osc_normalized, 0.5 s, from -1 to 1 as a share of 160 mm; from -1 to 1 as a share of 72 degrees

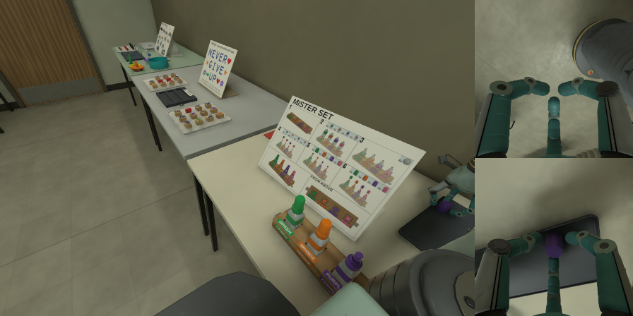R 105 -836 33, -1 0 -100, -78 -63 1, 41, tips 0 -29 146, 25 14 147, -25 14 146. L 398 286 206, 0 1 -100, -19 -98 -1, 15, tips 0 16 132, 14 -8 132, -14 -8 132. Base. Camera 96 -46 574, 66 -40 -64, -52 -86 0

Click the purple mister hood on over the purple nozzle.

[0.000, 0.000, 0.000, 0.000, 0.000, 0.000, 0.59, 0.000, 0.018, 0.000, -0.028, -0.017, -0.005, 0.020, -0.010, 0.001, 0.000, 0.000, 0.000, 0.000, 0.000, 0.000, 0.78, 0.000, 0.000, 0.000, 0.000, 0.000, 0.000, 0.000, 0.000, 0.000, 0.000, 0.000, 0.000]
